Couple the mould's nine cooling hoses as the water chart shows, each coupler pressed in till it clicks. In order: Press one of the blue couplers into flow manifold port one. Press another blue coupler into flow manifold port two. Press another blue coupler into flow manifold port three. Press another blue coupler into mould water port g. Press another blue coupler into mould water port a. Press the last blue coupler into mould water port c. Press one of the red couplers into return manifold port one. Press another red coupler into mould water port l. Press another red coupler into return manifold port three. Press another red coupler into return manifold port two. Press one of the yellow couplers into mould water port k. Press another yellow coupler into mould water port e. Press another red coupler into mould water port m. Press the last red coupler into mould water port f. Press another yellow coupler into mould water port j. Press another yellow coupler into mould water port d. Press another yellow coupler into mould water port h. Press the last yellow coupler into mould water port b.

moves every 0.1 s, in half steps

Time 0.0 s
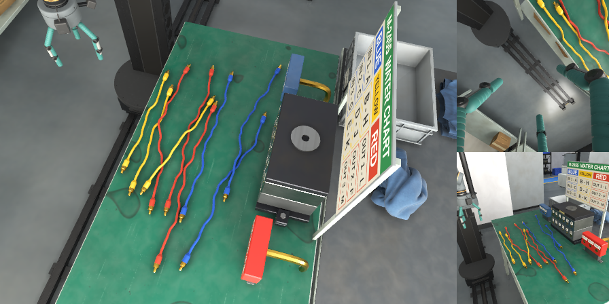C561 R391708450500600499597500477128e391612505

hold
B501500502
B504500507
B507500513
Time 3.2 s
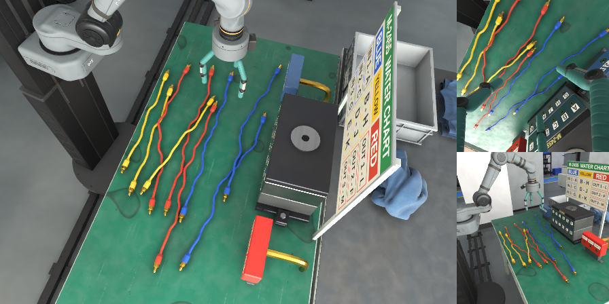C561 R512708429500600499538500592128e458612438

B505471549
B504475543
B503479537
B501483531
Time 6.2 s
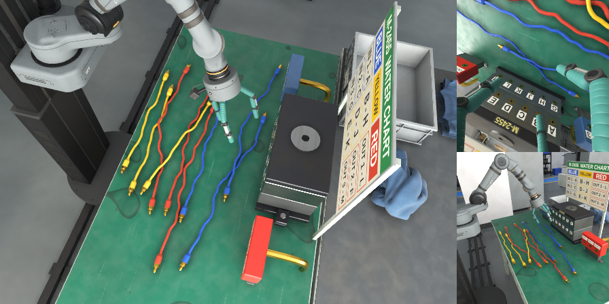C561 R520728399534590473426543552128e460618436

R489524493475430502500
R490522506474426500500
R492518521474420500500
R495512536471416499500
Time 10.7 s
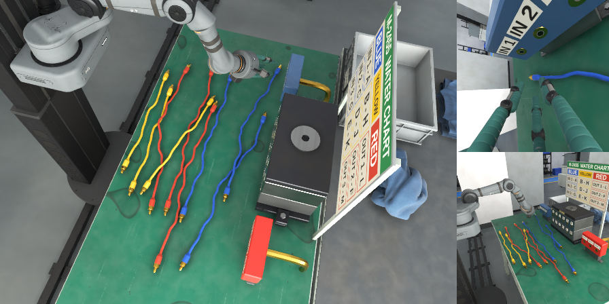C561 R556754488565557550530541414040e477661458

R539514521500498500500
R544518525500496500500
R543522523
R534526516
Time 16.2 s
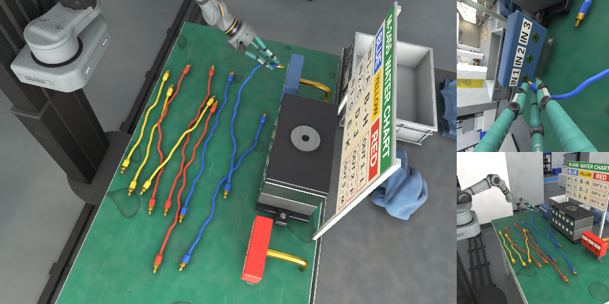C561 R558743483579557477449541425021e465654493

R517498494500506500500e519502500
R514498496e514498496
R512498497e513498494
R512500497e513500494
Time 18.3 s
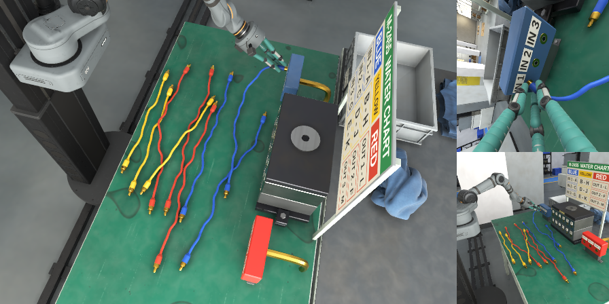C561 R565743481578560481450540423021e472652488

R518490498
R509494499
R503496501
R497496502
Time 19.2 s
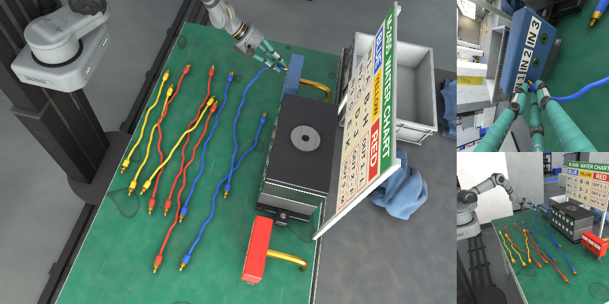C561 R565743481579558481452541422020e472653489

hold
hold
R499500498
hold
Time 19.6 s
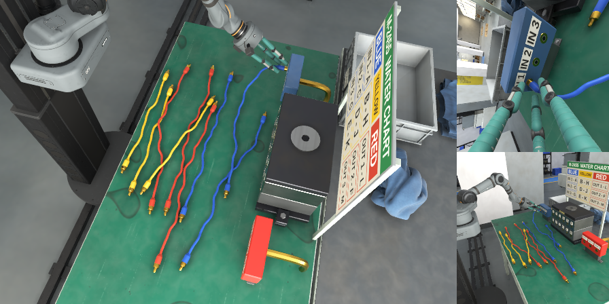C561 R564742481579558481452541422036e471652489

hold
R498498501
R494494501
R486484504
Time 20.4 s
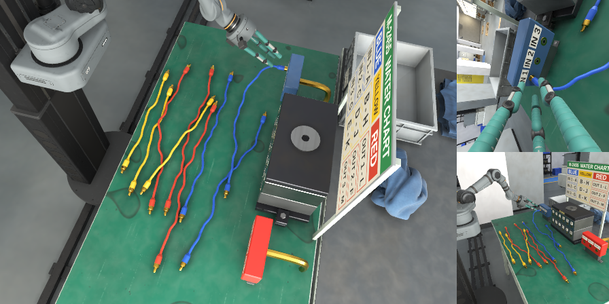C561 R556735483580557482454541422036e465643490

R455480495500482500500
R460494489500474500500
R464504485498466501500
R466512484499464503500
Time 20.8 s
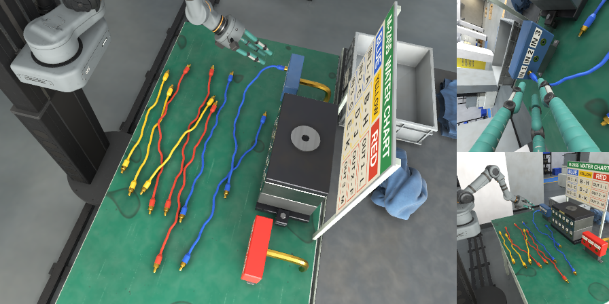C561 R547732482582557497469540414033e462636482

R468514482501462502500
R467516485502462499500
R467518485502462499500
R467520485501460502500
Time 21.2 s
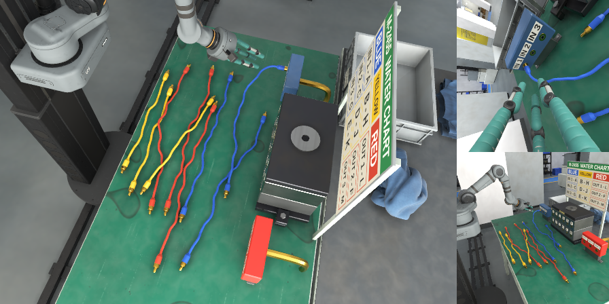C561 R539735479580557519493540409033e466636467

R467518485501460502500
R466518484501460502500
R464520485501460502500
R466520484502460499500
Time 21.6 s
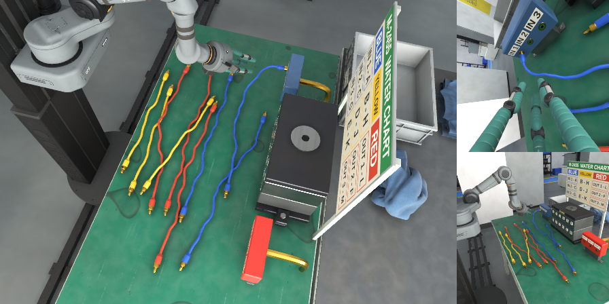C561 R532739476571558541518541410033e470639449

R467518485502460499500
R466520484501462502500
R466520484500462500500
R466520484500462500500
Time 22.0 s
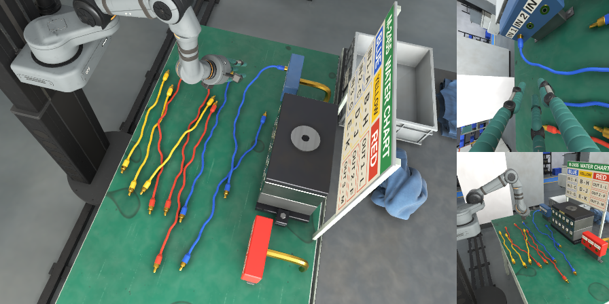C561 R525743473557557559542541419033e473643434

R466520484500462500500
R466520484500462500500
R467522485500462500500
R468524487501464502500
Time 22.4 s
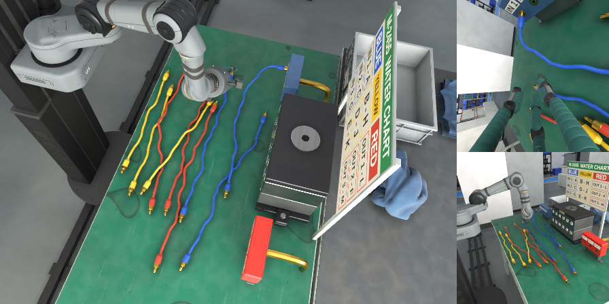C561 R517747470538557572563541434033e477648423

R471526488500466500500
R476524489500474500500
R484518493500482500500
R491512496500490500500
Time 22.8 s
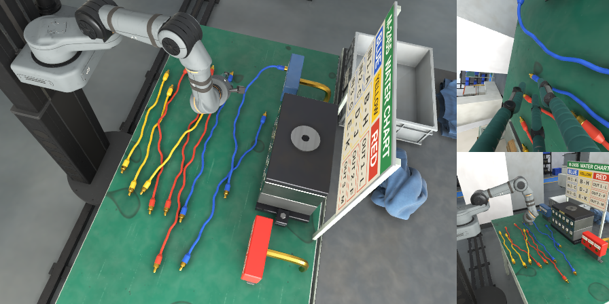C561 R512752467523557579575541449033e479654418

hold
hold
hold
hold
R503502508
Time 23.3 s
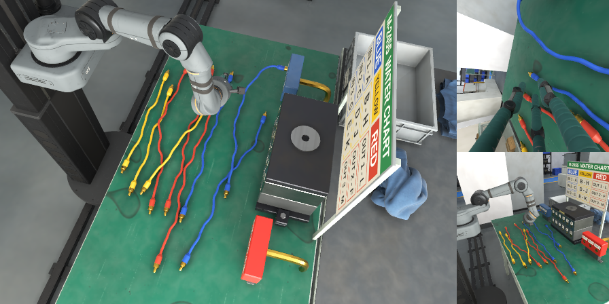C561 R512753467522557579576541450033e480655417

R504506518500498500500
R510510531
R514514541500498500500
R515518547500496500500
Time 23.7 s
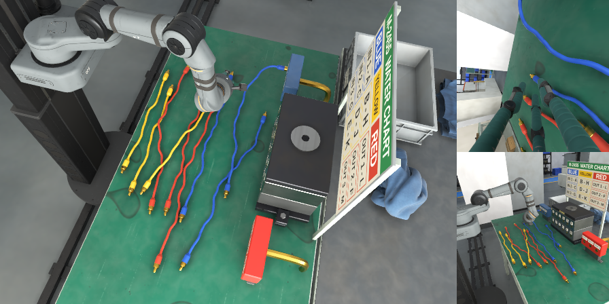C561 R514755473520557580577541451033e482657422

R514522545
R512526535
R508528524
R505526511
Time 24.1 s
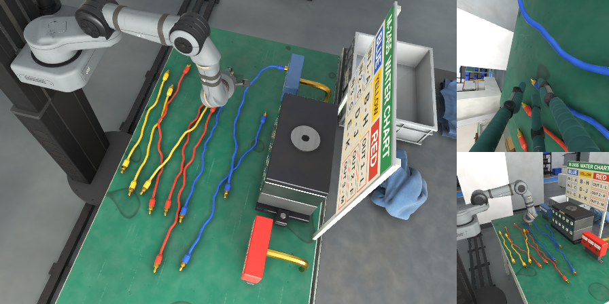C561 R516760481519557580577541452033e485663428

R502520503
R500514500
R500508500
R500510500498500501500
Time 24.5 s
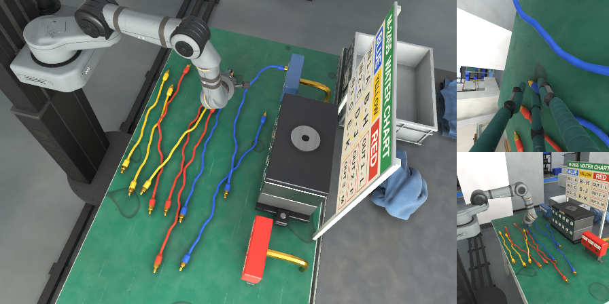C561 R516763481519556580578541452032e485665428

R500510500498500501490
R500510500498500501490
R500510500498500501490
R503508501498500501482
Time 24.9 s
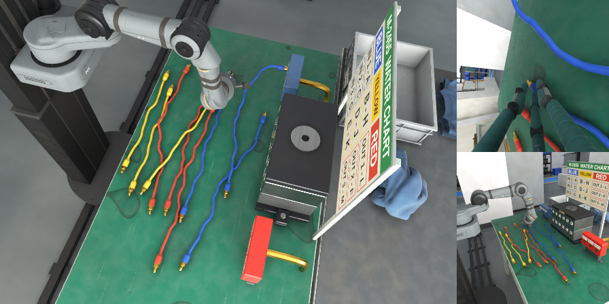C561 R516763481519556580578541452023e485666428

hold
hold
hold
hold
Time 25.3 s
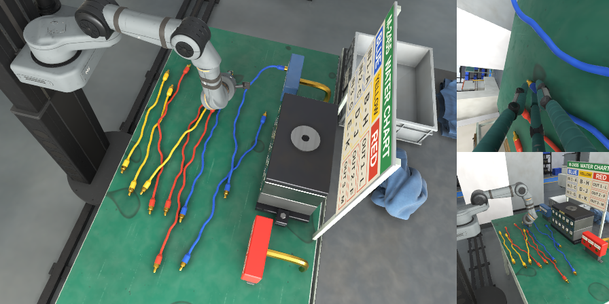C561 R517763481519557580578541452021e485666428

hold
hold
R499496503
R499486503
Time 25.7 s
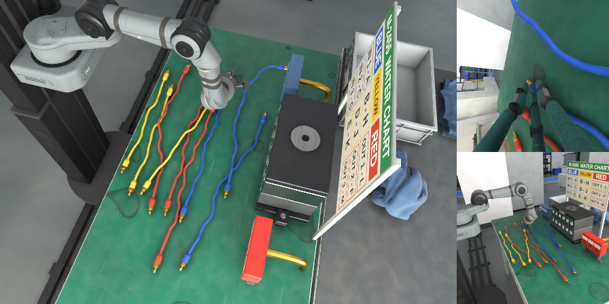C561 R516763481519557580578541452020e485665429

R503466501500504500500
R505448497500510500500
R511440495500520500500
R516440495500528500500e470438516
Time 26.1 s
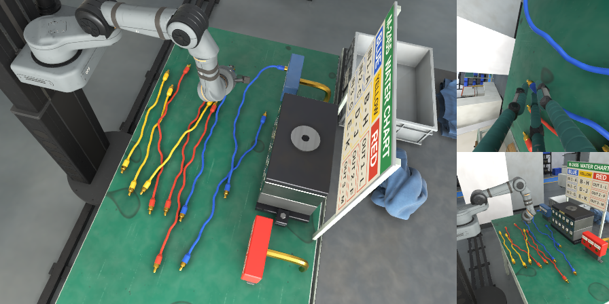C561 R518754481526558577573541445021e483655430

R520448494500532500500
R522460493501534502500
R524472492503536501500
R524480492502536499500
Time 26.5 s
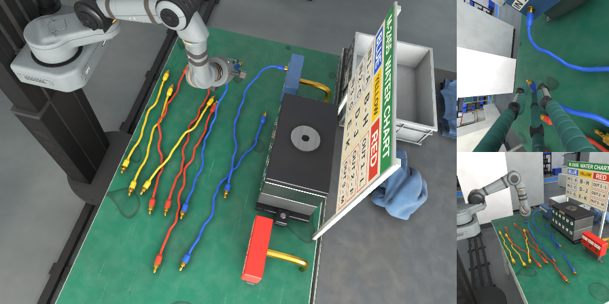C561 R523744479545557569556541429020e477645434

R522482493500536500500
R520482494498536501500
R522482493500538500500
R524484492500538500500
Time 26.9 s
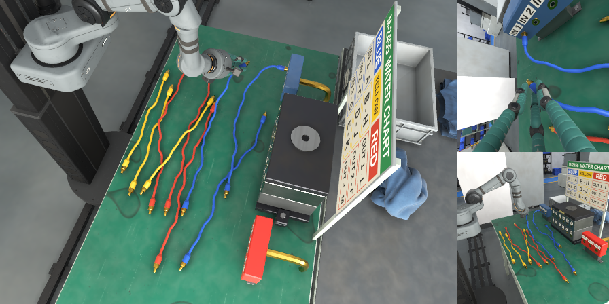C561 R527740478562557554535541416020e472640442

R524482492500536500500
R522482493500536500500
R522484493499538498500
R522484493497538499500
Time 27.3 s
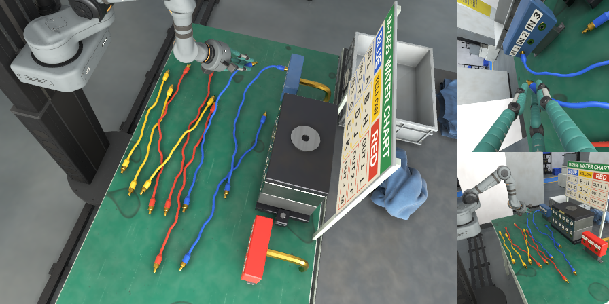C561 R532737476574557535511542410020e468637453

R522484493498538501500
R524484492500538500500
R525486494500538500500
R523488495500538500500
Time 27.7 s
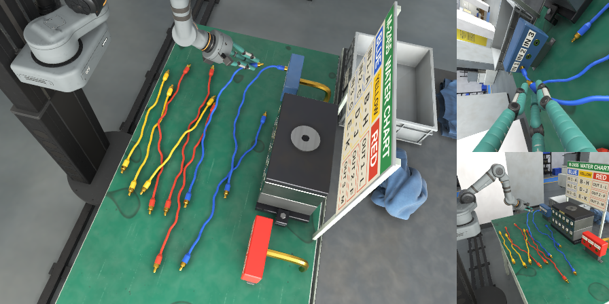C561 R537734474581558513485541410020e463634467

R524496497499538498500
R523506495497538499500
R526516496498534501500
R527524497500530500500
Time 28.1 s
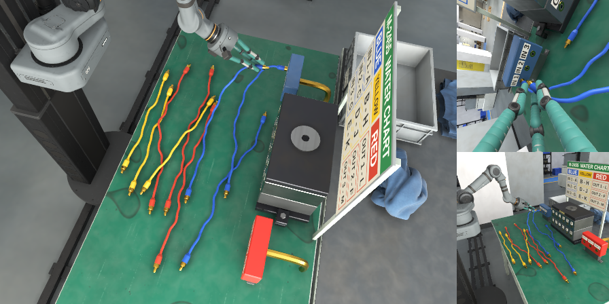C561 R542734473581558491462541417021e462637479

R532530494500522500500
R536530494500514500500
R540524492
R538518493
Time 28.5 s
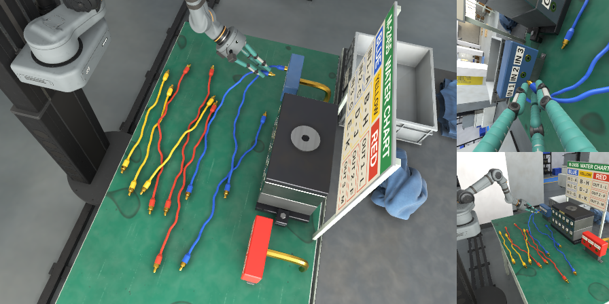C561 R550740471580558481452541422021e467644483

R529512494
R518506496
R509502499
R503500501
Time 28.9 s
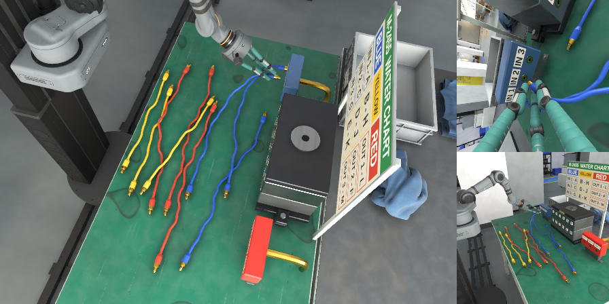C561 R554742470580558482452541422021e469647482

hold
hold
R504500500500502500500
R511500498
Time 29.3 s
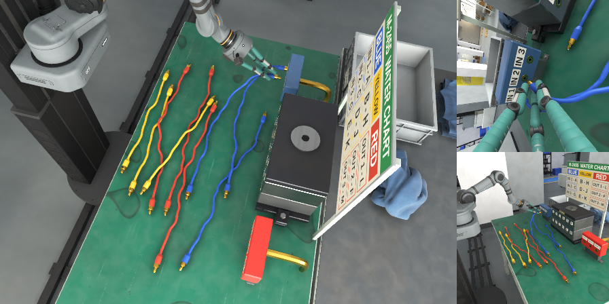C561 R555742470580558481452541422021e469647482

R515500498
R517500497
R515498498
R512498497
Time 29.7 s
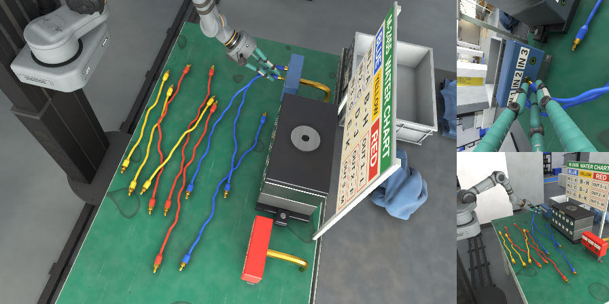C561 R558742469579558481452541423021e471648481

R512500497
R511500498
R509498499
R509498499
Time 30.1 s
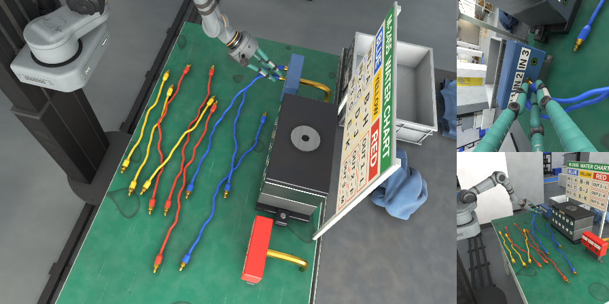C561 R559742469579558481451541423021e472649481

R509498499
hold
hold
R513498499
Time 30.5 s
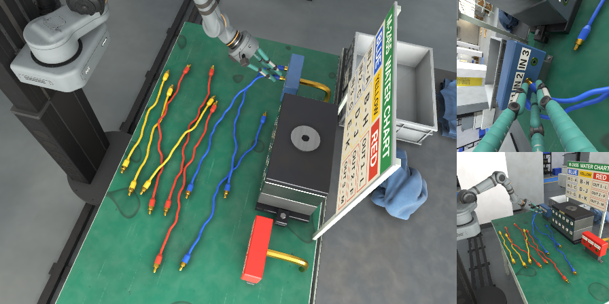C561 R559742469579558481451541423021e472649481

R519498497
R525496494
R526496496
R529494494
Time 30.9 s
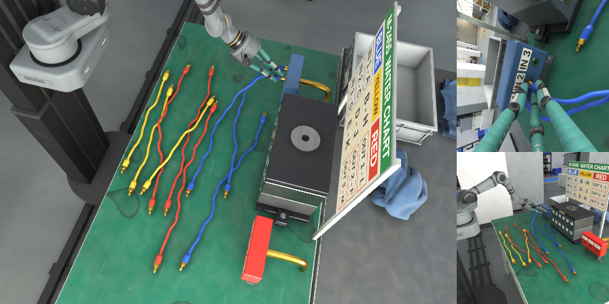C561 R561742468578559481450540423021e473649480

R532494494
R532494494
R526490496
R526488496
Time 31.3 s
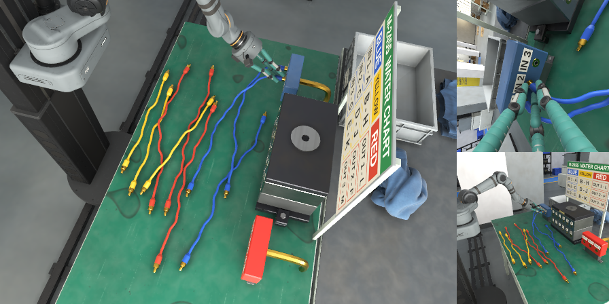C561 R562743468577560481450540423021e473649480

hold
R518490498
R511492498
R503494501
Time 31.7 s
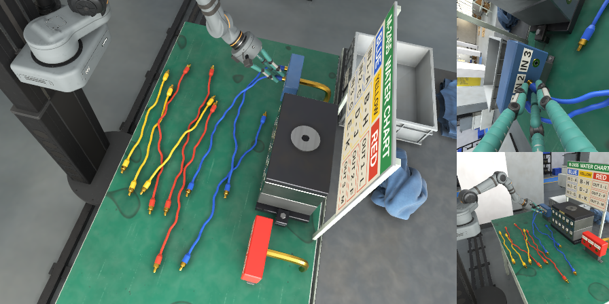C561 R562743468578559481451540423021e473649480

R497496502
R495496503
hold
hold
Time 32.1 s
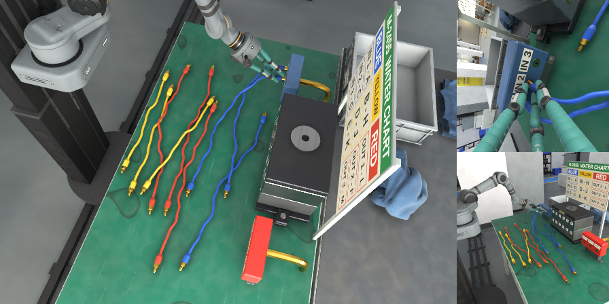C561 R562743468579558481452541423021e473649480

R495496503500498500515
hold
R497498502
hold
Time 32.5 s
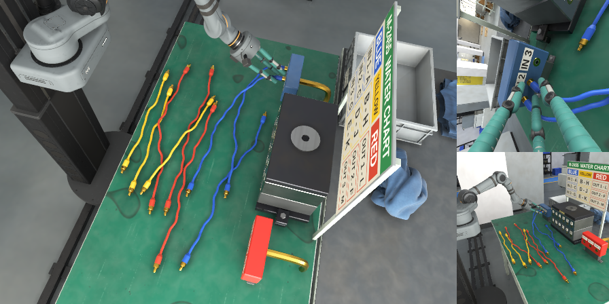C561 R561742469580558482452541422036e472649480

hold
hold
R497496499
R494492501
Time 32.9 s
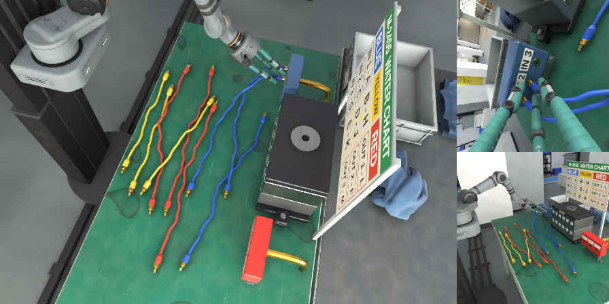C561 R561742468580558482452541422036e472649480

R484484505
R471474506
R460464504500500500504
R453462496499496498500
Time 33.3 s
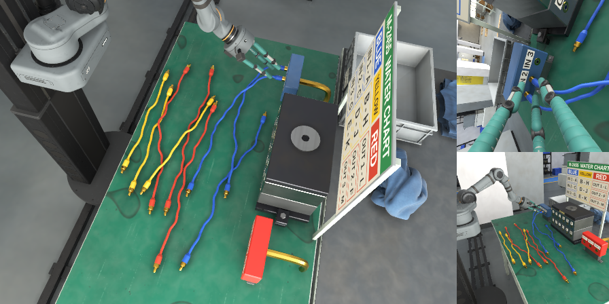C561 R554735470580557482453541422038e468642481

R454472479499488498509
R459486457500480500500e482472441
R467506436500472500503
R471524424500464500500
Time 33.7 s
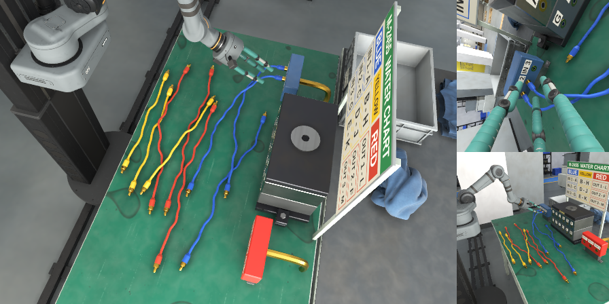C561 R546734460582557495467540415046e465636470

R475536419501462502500
R474542417501460502500
R472546418503460501500
R472546418503460501500
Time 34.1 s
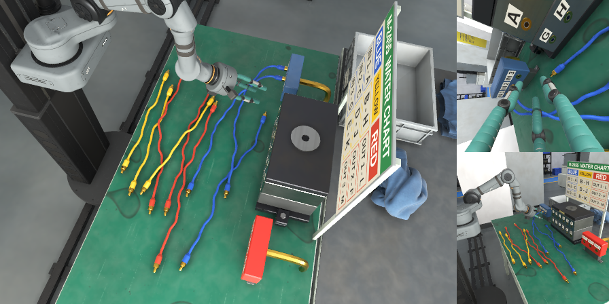C561 R540742443580557518492541409046e469642440

R473546420502460499500
R475546426500464500500
R479542440500472500500
R484532460500482500500
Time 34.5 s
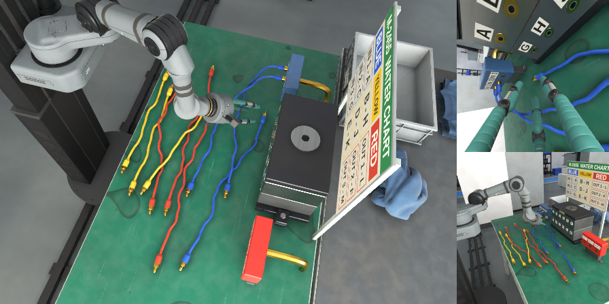C561 R536751429574557536513541410046e470651413

R492518479500490500500
R496506493
hold
hold
